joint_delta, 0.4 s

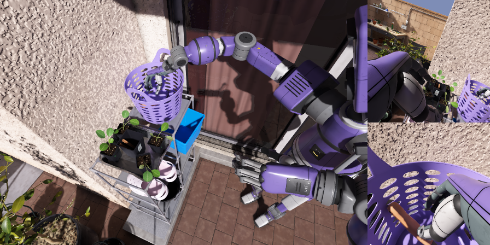R joints -38 107 48 70 85 -45 61, 557 -578 1175, 37 24 -90, 60 -80 4, 37, tips 15 21 124, 21 73 126, 4 73 125, -13 72 121. L joints 95 37 -37 116 77 -71 82, 436 -7 1402, -1 -83 -56, -98 13 -17, 61, tips 15 -10 124, 21 -86 126, 4 -87 125, -12 -86 122. Torso joints 512. Camera 654 128 1826, -20 -56 -80, -92 40 -5

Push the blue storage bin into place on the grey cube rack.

R633339536672376511443513t500493500i500506500m500506500r500508500 L392467447500342658355496t500501500i500502500m500505500r500502500
